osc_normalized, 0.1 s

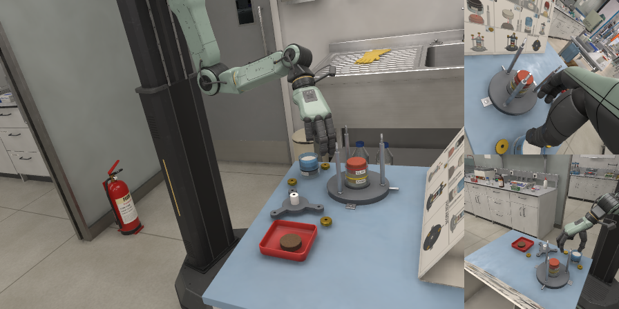R 574 -59 117, 1 0 -100, 68 -73 1, 69, tips 20 12 149, 31 100 150, 8 100 150, -13 49 79. Base. Camera 1067 -914 562, -65 65 -40, 75 64 -19

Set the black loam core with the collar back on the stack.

[-0.084, 0.015, -0.034, 0.002, 0.002, -0.106, -0.20, 0.000, 0.000, 0.000, 0.000, 0.000, 0.000, 0.000, 0.000, 0.000, 0.000, 0.000, 0.000, 0.000, 0.000, 0.000]
